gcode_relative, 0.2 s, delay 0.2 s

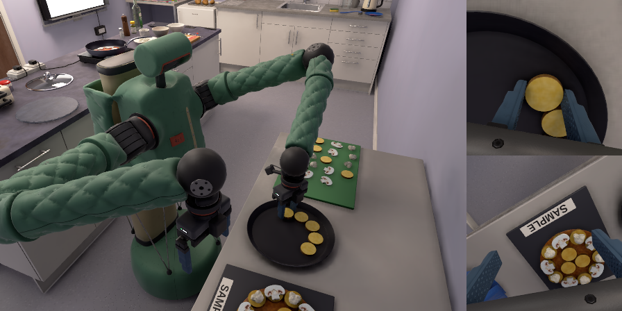R 643 -492 223, 0 0 -100, 8 100 0, 110. L 678 -105 21, 0 0 -100, 38 93 0, 43. Camera 921 -825 775, -44 69 -58, 84 54 1

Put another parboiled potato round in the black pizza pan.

T1 G91 G1 X-0.3 Y0.3 Z0.3
T2 G91 G1 X0.0 Y-0.1 Z0.0 A0.0 B0.0 C0.0 S57.9
